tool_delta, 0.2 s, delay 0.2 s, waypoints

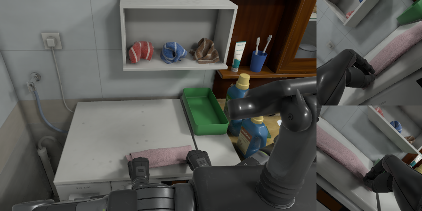R 152 761 675, -14 78 61, -27 -63 73, 0, tips 14 43 124, 21 48 125, 4 52 127, -12 47 122, -28 49 110. L -44 764 636, -14 78 61, 5 62 -78, 0, tips 15 -41 125, 22 -54 127, 4 -51 126, -12 -47 122, -27 -49 110. Base. Camera 786, 2 58 82, 100 -3 0

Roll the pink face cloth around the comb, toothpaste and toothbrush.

R499501500500500500500t504517493i499492497m501494496r500502500l500502500 L499500500498500500500t502481492i498512495m500505497r500498500l499498500 B500500500
